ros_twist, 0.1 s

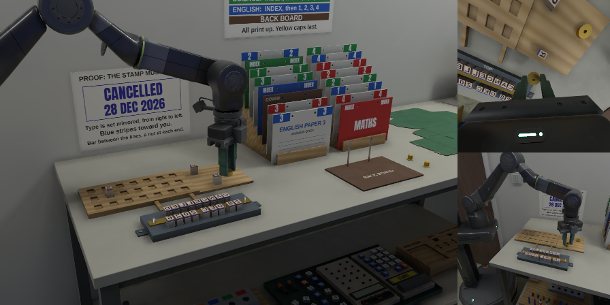R 647 -364 920, 0 0 -100, 99 16 0, 26. Base. Camera -112 -1001 1343, 72 60 -36, 64 -77 0

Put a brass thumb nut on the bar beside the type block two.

twist: {linear: {x: -0.059, y: -0.167, z: -0.003}, angular: {x: 0.01, y: 0.01, z: 1.12}}
gripper: {position: 0.000}
cmd_vel: {linear: {x: 0.000, y: 0.000}, angular: {z: 0.00}}
